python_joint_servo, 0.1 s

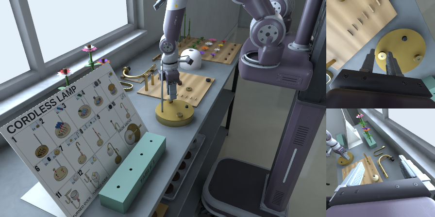R joints 16 27 56 29 -116 -77 -107, 605 -146 1123, 30 82 -49, 94 -34 -1, 94. L joints 10 36 23 110 11 15 19, 379 234 869, -5 -6 -100, -64 77 -1, 32. Torso joints 749. Base. Camera -8 1106 1421, 37 -75 -55, -90 -44 0
right.servo_j([0.285, 0.464, 0.976, 0.508, -2.031, -1.340, -1.872])
right.gripper.move(0.094)
left.servo_j([0.174, 0.636, 0.393, 1.922, 0.191, 0.253, 0.331])
left.gripper.move(0.032)
torso.move(0.749)
base.move(0.000, 0.000, 0.000)

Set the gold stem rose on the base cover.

right.servo_j([0.285, 0.468, 0.974, 0.506, -2.031, -1.340, -1.871])
left.servo_j([0.188, 0.679, 0.383, 1.835, 0.515, 0.501, 0.192])
left.gripper.move(0.044)
